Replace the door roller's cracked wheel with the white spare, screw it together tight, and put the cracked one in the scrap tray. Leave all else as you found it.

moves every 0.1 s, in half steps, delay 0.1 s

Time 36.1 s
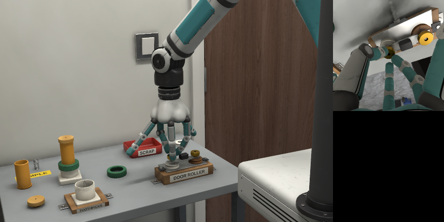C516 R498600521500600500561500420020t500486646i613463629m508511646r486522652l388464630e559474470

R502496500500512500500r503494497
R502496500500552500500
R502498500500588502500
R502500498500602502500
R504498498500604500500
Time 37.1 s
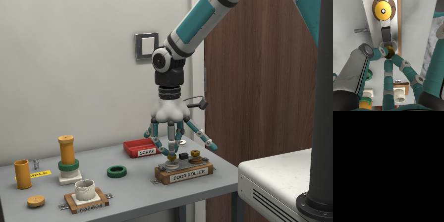C516 R498600521500600500435500424013t500486646i613463629m508511646r491512647l388464630e559474470

R502498500500604500500
R504498500500604500500
R502498498500602500500
R502498498500602500500
R502498500500604500500
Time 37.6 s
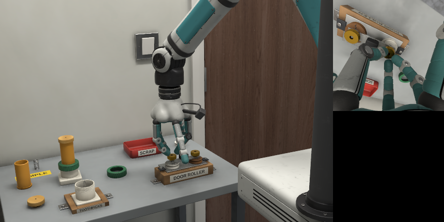C516 R498600521500600500401500513013t500486646i613463629m508511646r491512647l388464630e559474470

R504498500500604500500
R504498500500604500500
R502498498500604500500
R502498498500604500500
R502498500500602500500
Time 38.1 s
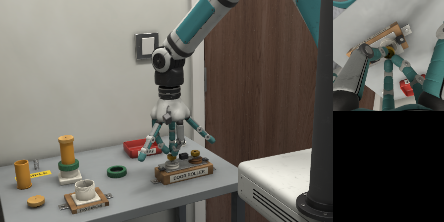C516 R498600521500600500457500590013t500486646i613463629m508511646r491512647l388464630e559474470

R502498500500602500500
R504500500500590500500
R504508498502552500500
R502512498502502500500
R502508498500448500500
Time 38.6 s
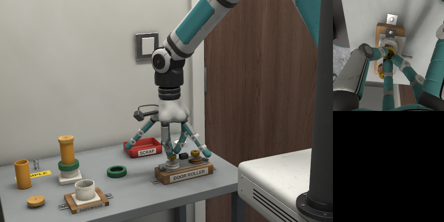C516 R498601522500600500536500593012t500486646i613463629m508510646r491512647l388464630e559474470

R504508498498410500500
R504508496498396500500t500501500m502501502r501500500
R504508496498394500500r501500500
R506508497500394500500m503502503
R506508497500394498500
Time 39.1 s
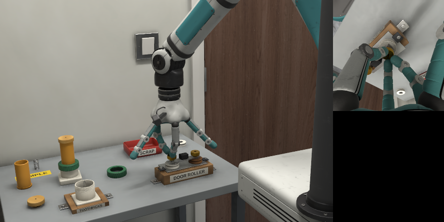C516 R497601522499600500463500593011t500486647i613463629m507510645r491511647l388464630e559475470

R506508497500394498500r501500500
R504508498500394498500m504502503
R506508497500394498500m504503503
R506508499500394498500m504503503
R506508499500394498500m505504504
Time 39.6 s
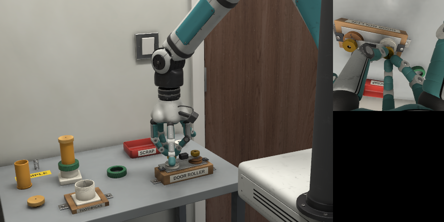C516 R497601521500600500402499520010t500486647i613463629m507510646r492511647l388464630e559474470

R506510499500392498500
R506510499500392498500
R506510499500394500500m505504504
R504510500500394500500m506504504
R504510500502394498500
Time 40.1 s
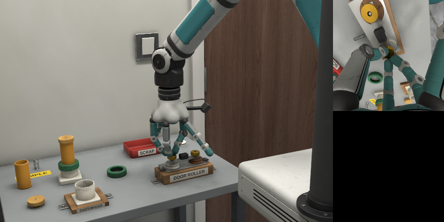C516 R497600521499600500430499428011t500486647i613463629m507510646r492511647l388464630e559474470

R504510500502394498500
R504510502500394500500m506505504
R504510502500410500500
R504510502502450500500m507505503
Rt500499500
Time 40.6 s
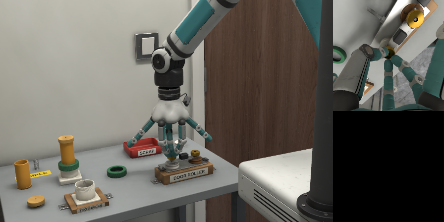C516 R498600521500600499517499401011t500487646i613463629m507511647r492511647l388464630e559475470

hold
Rm507504504
R504506502t500495501m509506504r498502500
R504496502t500490501m512510504r496505500
R504490500t500485501m514514503r494508500
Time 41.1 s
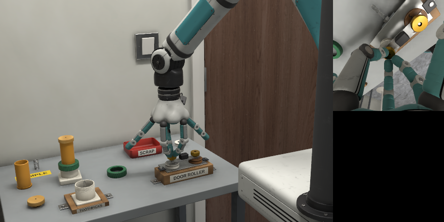C516 R497601521501600500523500403012t500487646i613463629m508512646r492512647l388464630e559475470

Rt500491500m505507499
Rt500497500m498501498
R502496500t500501500m495497498
hold
Rt500501500
